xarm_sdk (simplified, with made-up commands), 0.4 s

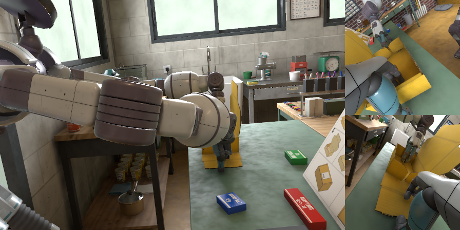R 747 -103 823, 7 12 -99, 48 87 14, 28, tips 24 24 133, 25 92 135, 9 54 93. L 837 225 845, 1 4 -100, 25 97 4, 70, tips 21 -13 153, 30 -103 155, 6 -102 155. Base. Camera 388 -1119 1280, 17 96 -23, 98 -20 -9
right.set_servo_cartesian([747.1, -103.3, 823.1, 172.0, 0.0, 151.1])
right.set_gripper_position(200)
right.move_thumb(24.5, 24.5, 133.1)
right.move_index(24.8, 91.5, 135.5)
right.move_middle(8.6, 54.2, 92.6)
left.set_servo_cartesian([837.3, 224.9, 844.8, 177.7, 0.2, 165.7])
left.set_gripper_position(499)
left.move_thumb(21.5, -12.5, 153.4)
left.move_index(30.1, -103.5, 154.7)
left.move_middle(5.9, -102.1, 154.6)
base.move(0.0, 0.0, 0.0)

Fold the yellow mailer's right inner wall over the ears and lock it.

right.set_servo_cartesian([748.6, -98.3, 824.5, 172.0, -0.1, 151.0])
right.set_gripper_position(197)
right.move_thumb(24.7, 24.3, 133.1)
right.move_index(24.7, 91.9, 135.2)
right.move_middle(9.1, 54.2, 92.8)
left.set_servo_cartesian([838.4, 228.6, 826.7, 175.1, 0.1, 165.8])
left.set_gripper_position(506)
left.move_thumb(21.7, -12.2, 153.4)
left.move_index(29.0, -101.8, 154.7)
left.move_middle(6.7, -104.9, 154.6)
base.move(0.1, 0.1, 0.0)
